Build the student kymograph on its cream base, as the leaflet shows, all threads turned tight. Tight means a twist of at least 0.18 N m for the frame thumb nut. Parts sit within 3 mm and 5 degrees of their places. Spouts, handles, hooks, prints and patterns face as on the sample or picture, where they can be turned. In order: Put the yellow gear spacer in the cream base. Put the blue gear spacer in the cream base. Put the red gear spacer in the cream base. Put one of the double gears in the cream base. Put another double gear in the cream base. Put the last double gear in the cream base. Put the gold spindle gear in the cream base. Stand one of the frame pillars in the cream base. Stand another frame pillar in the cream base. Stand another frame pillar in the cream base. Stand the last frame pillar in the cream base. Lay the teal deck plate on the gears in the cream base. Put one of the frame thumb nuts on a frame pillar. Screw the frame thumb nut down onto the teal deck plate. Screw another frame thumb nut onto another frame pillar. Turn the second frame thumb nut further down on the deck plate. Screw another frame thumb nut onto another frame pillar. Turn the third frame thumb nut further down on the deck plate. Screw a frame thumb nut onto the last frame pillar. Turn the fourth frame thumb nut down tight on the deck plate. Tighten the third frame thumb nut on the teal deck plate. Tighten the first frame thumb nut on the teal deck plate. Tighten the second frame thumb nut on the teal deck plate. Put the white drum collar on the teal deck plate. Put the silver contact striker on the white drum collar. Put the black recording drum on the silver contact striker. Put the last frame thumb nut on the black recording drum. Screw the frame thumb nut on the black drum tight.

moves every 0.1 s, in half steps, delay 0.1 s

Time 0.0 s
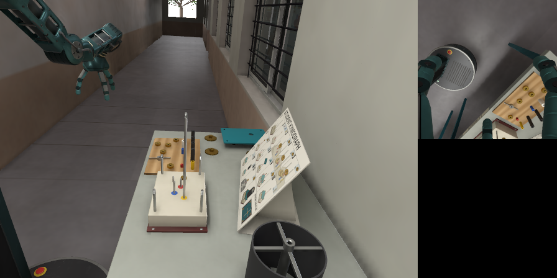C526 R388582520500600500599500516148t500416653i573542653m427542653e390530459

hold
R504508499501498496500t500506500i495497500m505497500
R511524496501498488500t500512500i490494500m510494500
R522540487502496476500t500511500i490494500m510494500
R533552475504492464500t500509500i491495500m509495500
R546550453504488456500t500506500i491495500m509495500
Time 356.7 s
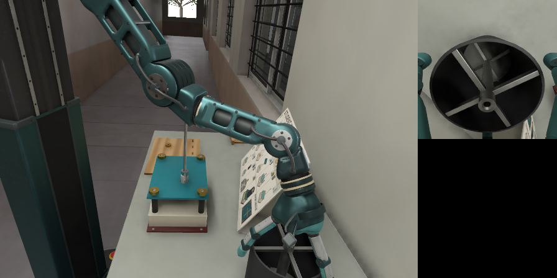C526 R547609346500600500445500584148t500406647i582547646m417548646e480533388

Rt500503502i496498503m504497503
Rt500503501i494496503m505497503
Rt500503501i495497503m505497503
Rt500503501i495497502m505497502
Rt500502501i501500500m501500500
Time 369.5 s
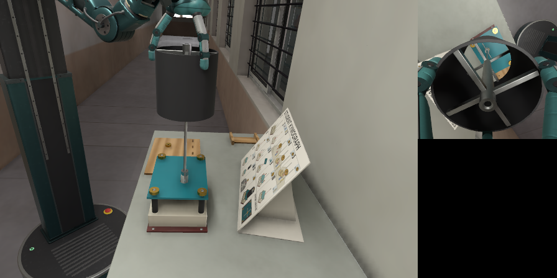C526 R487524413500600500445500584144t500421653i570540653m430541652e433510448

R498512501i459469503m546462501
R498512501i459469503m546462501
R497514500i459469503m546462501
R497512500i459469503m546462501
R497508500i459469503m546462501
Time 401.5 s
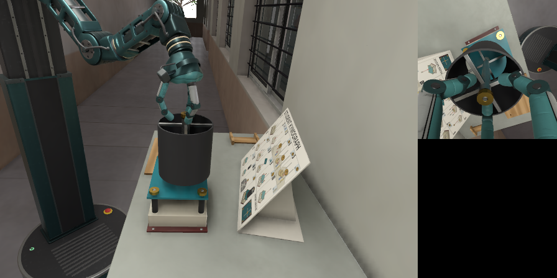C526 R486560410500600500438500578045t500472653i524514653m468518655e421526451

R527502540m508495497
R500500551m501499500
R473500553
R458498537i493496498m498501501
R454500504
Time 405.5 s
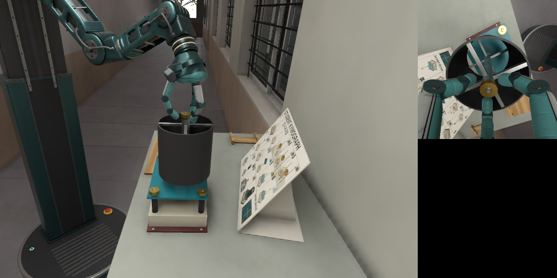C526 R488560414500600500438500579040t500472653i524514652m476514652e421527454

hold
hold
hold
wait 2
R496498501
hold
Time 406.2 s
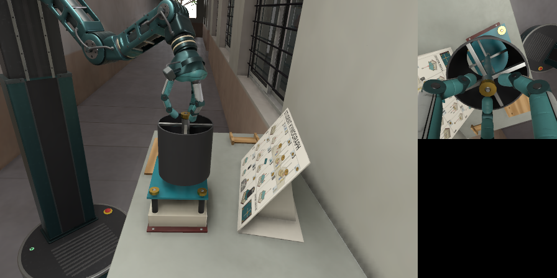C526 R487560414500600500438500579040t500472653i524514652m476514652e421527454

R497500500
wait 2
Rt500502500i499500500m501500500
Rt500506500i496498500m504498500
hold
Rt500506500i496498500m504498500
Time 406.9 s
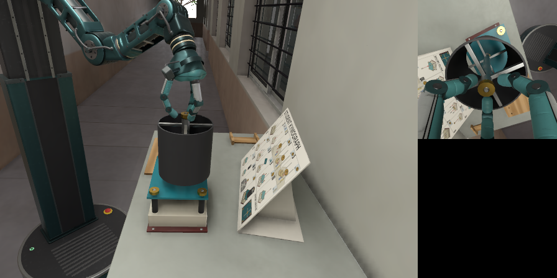C526 R487559414500600500438500579033t500476653i522513652m478513652e421528454

Rt500506500i496498500m504498500
Rt500505500i496498500m504498500
Rt500500499i496498500m504498500
Ri496498500m499500500
Ri496498500
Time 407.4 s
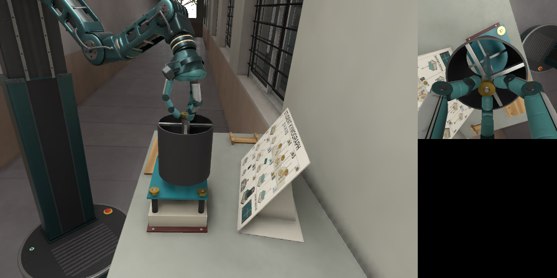C526 R487559414500600500438500579025t500479653i517510652m481511653e421528454

Ri496498500
Ri498499499m502499499
Rt500511495i486492492m515491492
Rt500516493i480489487m522487488
R500500500500524500500t500518492i478487486m523486487
R500498500500558500500t500520490i475486482m527485483
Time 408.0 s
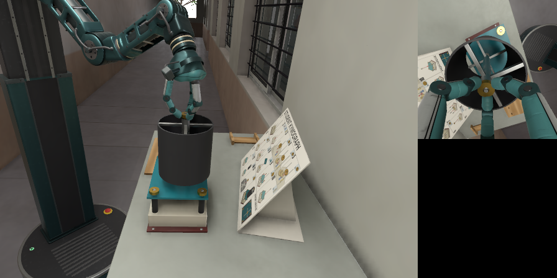C526 R486560413500600500440500580020t500481651i513508651m482511652e421528454

R501498502500578500500t500522488i472484479m530483480
R503498500500584500500t500525485i469482475m534480475
R503498500500578500500t500527482i466481470m537479470
R504498499498566501500t500529481i465480468m539477467
R503496497498542501500t500528482i465480468
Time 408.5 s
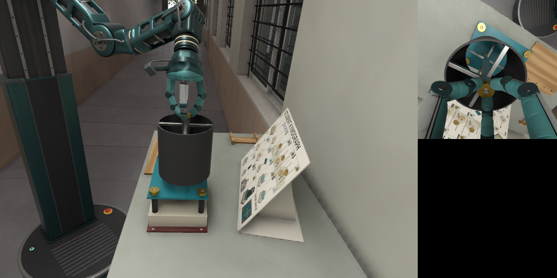C526 R486560414499600500509500600018t500483650i512507651m481511652e429520455

R503496497499518498500
Rm539478468
R503496497500502500500
hold
hold
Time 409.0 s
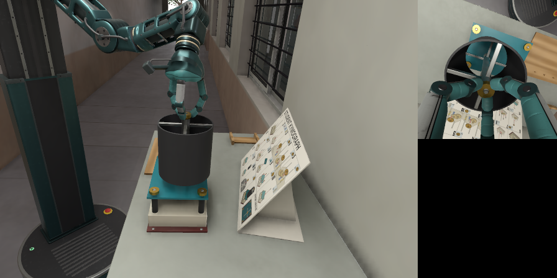C526 R486560414499600500516500599018t500483650i512507651m481511652e430519455

R505496496500526500500
R505496496500548500500
R505496496499558498500i465481468m540478467
R503496495499554498500i465481469
R503496495498536501500i464481469
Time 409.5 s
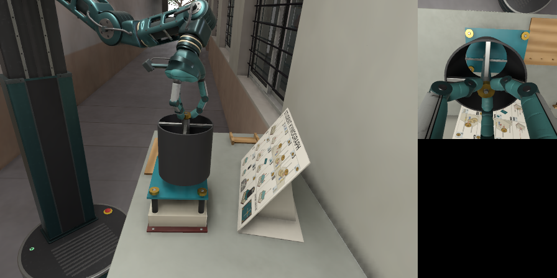C526 R486560414500600500546500589018t500483650i512507651m481511652e433513453

Ri464481469
R502496493499506498500i464481469
Ri464482468m540478467
Ri464482469m540478467
R500500497500500500500i464482469m540478467
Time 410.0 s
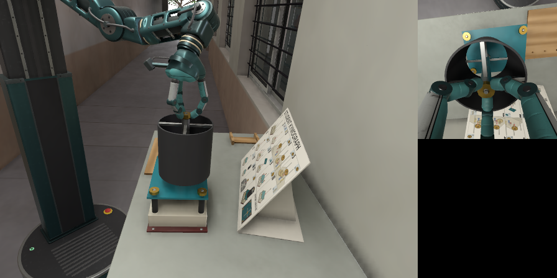C526 R486560414500600500554500584018t500483650i512507651m481511652e435510453

Ri464482469m540478467
R500500497i464482469m540478467
Ri464482469m540478467
R502500499500500500500i464483469m541478467
Ri464483470m541478467
Ri464483470m541478467
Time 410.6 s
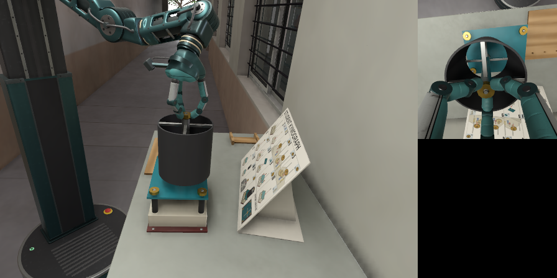C526 R486560415500600500553500585018t500483650i512507651m481511652e435511453

Ri464483470m541478467
Rt500526484i466483472m539479469
R502500496t500513494i481491489m522489489
R503498495t500499500i499500500m501500500
R502496493500494500500i501500500m499500500
R502498493500478500500t500499499i501500499
R503500495500454500500t500498500i500500499m499500500
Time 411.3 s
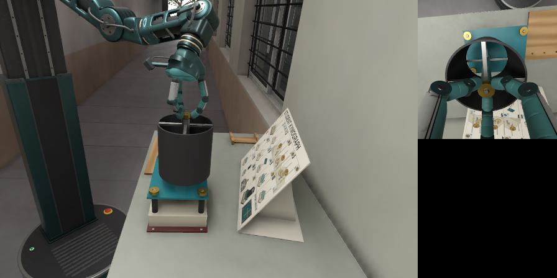C526 R486559414500600500551500586022t500482651i514508652m479512653e435511453

R502500499502430499500i500500499m499501500
R500500500502416499500t500498500
R499500498500412500500i498499499m500500499
R500500500498436501500i498499498
R500500500500470500500t500501500m501499500
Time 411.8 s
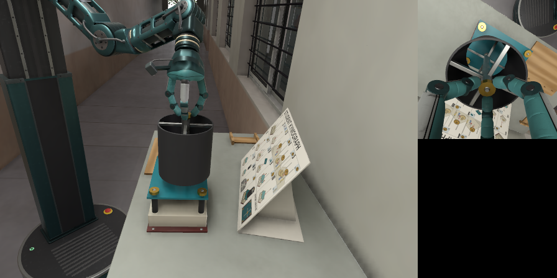C526 R487559414500600500490500599026t500479650i517510652m478512652e427522455

Ri498499498
Ri498499499
Ri497498499
R500500500
R503502500
hold
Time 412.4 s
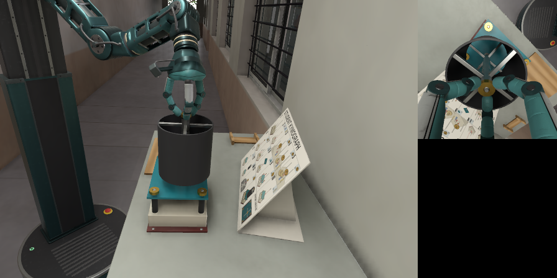C526 R486559414500600500477500597025t500480651i516509651m479512652e425524455

R503502500i497498499
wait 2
Rt500499502i501501501m503499500
Rt500501502i502501501m504498500
Ri502501501m504498500
Rt500504501m499500500
Rt500501499i499499499m502499499
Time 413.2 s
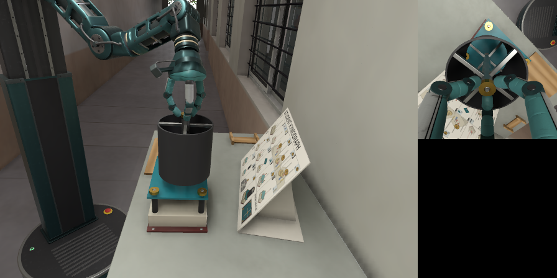C526 R487560414500600500477500597025t500480653i518510652m482511653e426524455

Rt500514493i482489490m518489490
Rt500525485i469482478m532482478
Rt500523487i472484481m530483480
R500498500500506500500
R500498500500526500500t500525485i470483478m532482476
R500498500498546501500t500528483i467481474m535480472
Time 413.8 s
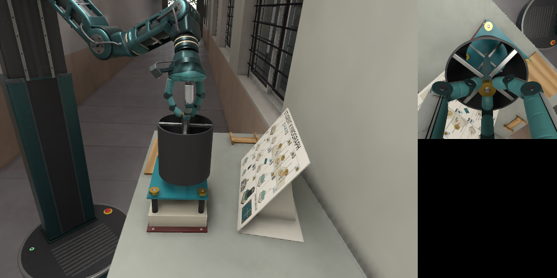C526 R487560414500600500478499598020t500483651i516509651m483510652e426523455

R502498499498556501500t500531480i464479470m538478468
R500498497499552498500t500532479
R496498495499532498500i465480470m536480470
Ri463479469
R496498501501504502500t500529480i462478468
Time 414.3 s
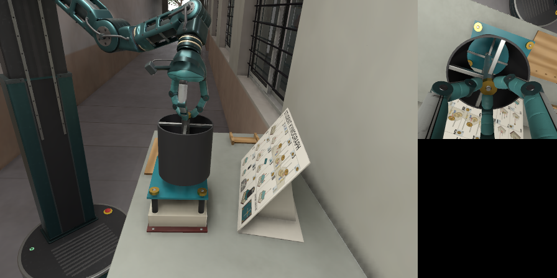C526 R488560414500600500517500599019t500484651i517510651m486508651e430518455

hold
hold
R494500502500514500500
R494500502500528500500
R494498502500534500500
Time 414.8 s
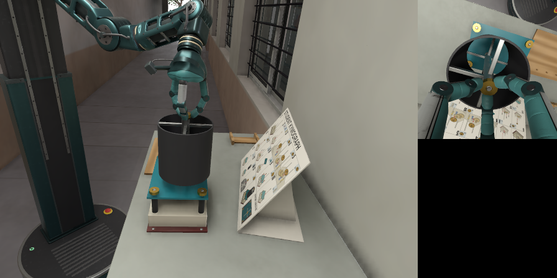C526 R488560413500600500521500598018t500484651i517510651m486508651e431517454

R495500504498534501500t500528481m535481470
R495500504498522501500t500527482m536481470
Ri461477467m536481470
Rm536482470
Rm536482470
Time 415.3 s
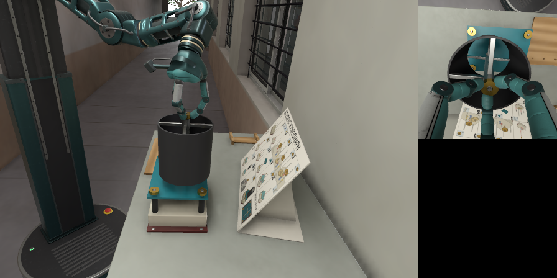C526 R487560413500600500541500591019t500485650i518510652m485508651e434512453

R495498504t500521488i468482478m529486480
R495492504t500507497i488493495m511495495
R491486502t500499500i500500501m500500501
R479476494i501500500m499500500
R465468482t500499499i501501499m500500498
R445476470t500497500i502501499m501499498
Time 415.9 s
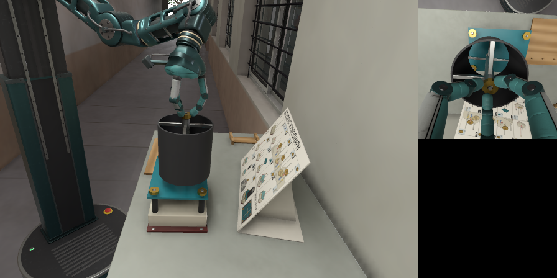C526 R484555412500600499541501591023t500483650i519511652m482510652e432514452

R429486460t500493501i506503500m496502499
R421496456t500486502i510506501m489506501
R419502458t500482502i514508501m485509501
R420506462501500502500t500480501i516509500m483510501
R429506467t500480500i516510500m483510500
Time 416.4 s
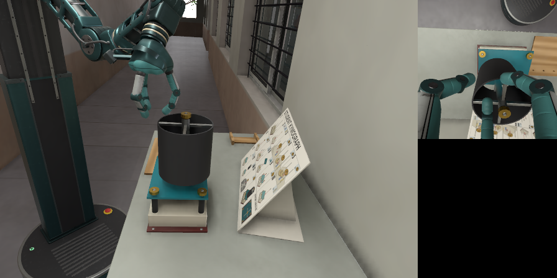C526 R463554401500600500542500591056t500463653i532519653m469518652e420526447

R447506476t500481500i517510500m483510500
R466504484t500483500i516509500m484509500
R484504493i510506500
Rt500494500
hold
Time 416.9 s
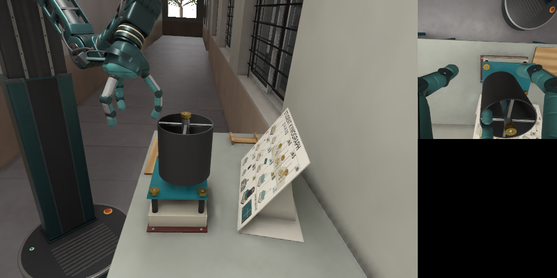C526 R455555397500600500542500591101t500441653i551530653m450529653e415529446

hold
hold
hold
R490494490
R476488481
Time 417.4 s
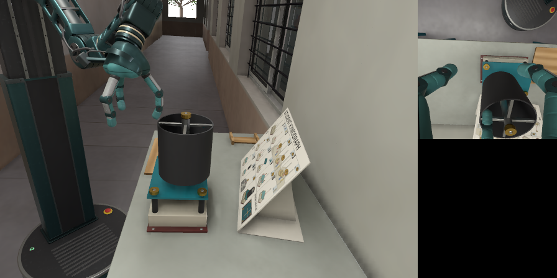C526 R455555397499600500542500591103t500440653i552530653m448530652e415529446

R461484468
R452480460
R455482464
R470486476
R486494489
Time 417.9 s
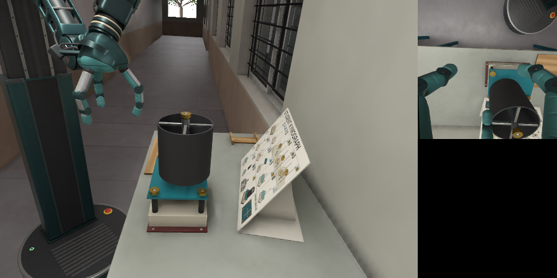C526 R444550388500600500542500591103t500440653i552530653m448530652e410529440

hold
hold
hold
hold
hold
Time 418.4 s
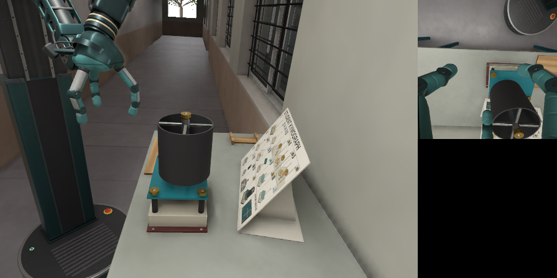C526 R443550388499600500542500591103t500440653i552530653m448530652e410529440

hold
hold
hold
hold
hold
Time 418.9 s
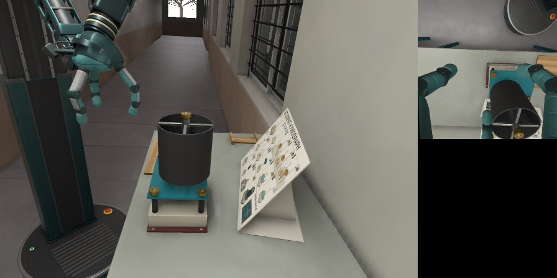C526 R443550388499600500542500591103t500440653i552530653m448530652e410529440

hold
hold
hold
hold
hold
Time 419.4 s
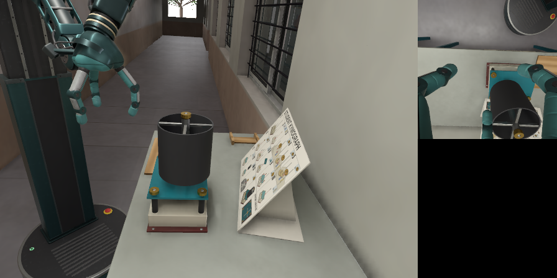C526 R443550388499600500542500591103t500440653i552530653m448530652e410529440

done
